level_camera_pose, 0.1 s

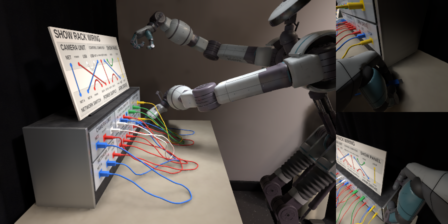R -146 0 1415, 12 88 -46, -96 -1 -27, 21, tips 24 29 133, 25 87 135, 8 54 93. L -146 477 1416, -43 87 23, 46 0 89, 4, tips 26 -39 132, 27 -72 135, 9 -54 93. Base. Camera 1275, 0 26 97, 100 1 0
R463500604512588454404499473021t500500500i500500500m500500500 L463619604457587523546500589004t500500500i500500500m500500500 B500500500

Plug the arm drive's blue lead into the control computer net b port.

Ri500499500 L463620604457587522546500589003t499496499i500504498m500500499
